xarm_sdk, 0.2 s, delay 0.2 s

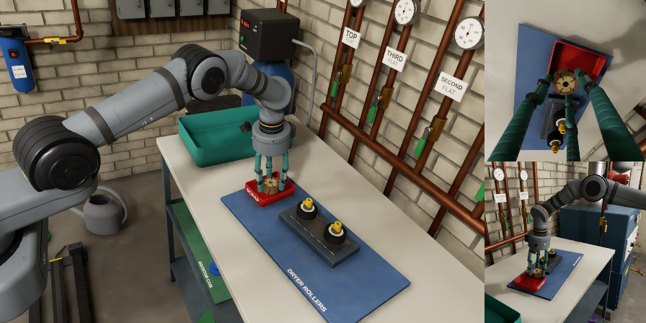R 713 222 932, 13 5 -99, 32 94 9, 55. Base. Camera 280 -504 1602, 34 74 -58, 92 -38 7
arm.set_servo_cartesian([712.7, 222.1, 932.4, 175.0, 6.1, 160.7])
arm.set_gripper_position(364)
base.move(0.0, 0.0, 0.0)

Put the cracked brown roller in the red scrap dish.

arm.set_servo_cartesian([724.0, 250.1, 931.4, 174.3, 6.8, 160.2])
arm.set_gripper_position(307)
base.move(0.0, -0.2, 0.0)
